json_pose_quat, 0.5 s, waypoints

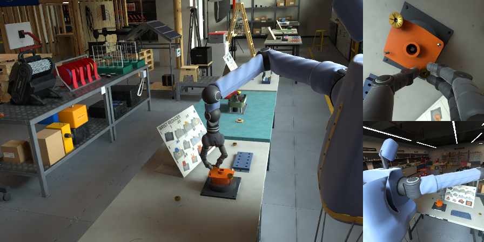R 635 -326 102, 0 0 -100, 90 43 0, 14, tips 0 -20 176, 15 16 177, -15 17 178. Base. Camera 282 1133 871, 31 -89 -33, -95 -31 -5
{"arm": {"position": [0.635, -0.326, 0.102], "rotation": [0.001, 0.535, 0.845, -0.002], "gripper": 0.014, "thumb": [0.000, -0.020, 0.176], "index": [0.015, 0.016, 0.177], "middle": [-0.015, 0.017, 0.178]}, "base": [0.000, 0.000, 0.000]}

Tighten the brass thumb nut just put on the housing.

{"arm": {"position": [0.637, -0.325, 0.102], "rotation": [0.001, 0.755, 0.655, -0.002], "gripper": 0.001, "index": [0.015, 0.016, 0.176], "middle": [-0.015, 0.017, 0.177]}}
